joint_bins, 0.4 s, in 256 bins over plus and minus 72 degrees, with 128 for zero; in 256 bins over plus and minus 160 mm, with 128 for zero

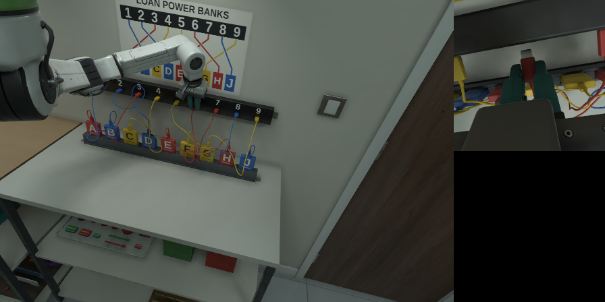R joints -30 70 72 85 -51 -92 -47, 926 -114 1108, 35 2 -94, 2 -100 -1, 15. Torso joints 580. Base. Camera 53 -379 1549, 81 10 -58, 21 -97 13

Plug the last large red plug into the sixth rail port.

130 129 127 123 128 130 131 0 128 128 128 128
